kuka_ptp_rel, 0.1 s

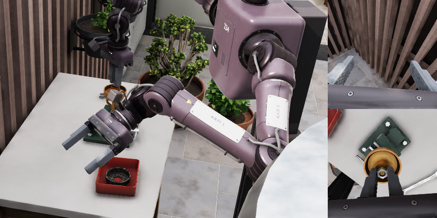R joints 120 37 -117 117 -72 17 -43, 425 -141 1017, 0 0 -100, 49 -87 0, 16. L joints 29 63 -22 121 -59 -67 121, 580 359 1091, 80 37 -47, 42 -91 0, 98. Torso joints 759. Base. Camera 662 1371 1839, -22 -83 -51, -97 21 9

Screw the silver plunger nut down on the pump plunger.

R: PTP_REL {A1 0.42, A2 -0.12, A3 -0.52, A4 0.04, A5 0.45, A6 0.19, A7 11.96}
R: GRIP(0.3)
